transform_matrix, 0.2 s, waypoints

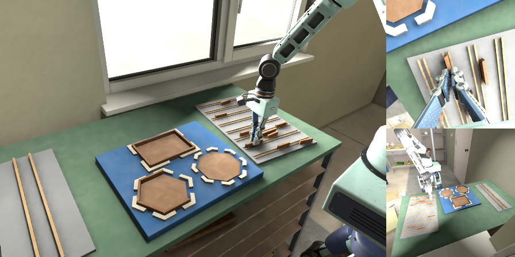R 448 -88 42, 0 0 -100, 98 -22 0, 5. Base. Camera -1 645 620, 61 -57 -55, -66 -75 4
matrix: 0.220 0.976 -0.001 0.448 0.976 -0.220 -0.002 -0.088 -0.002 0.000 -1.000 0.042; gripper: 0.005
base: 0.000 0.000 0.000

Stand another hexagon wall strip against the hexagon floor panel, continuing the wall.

matrix: 0.221 0.975 0.000 0.450 0.975 -0.221 -0.002 -0.075 -0.002 0.000 -1.000 0.081; gripper: 0.000
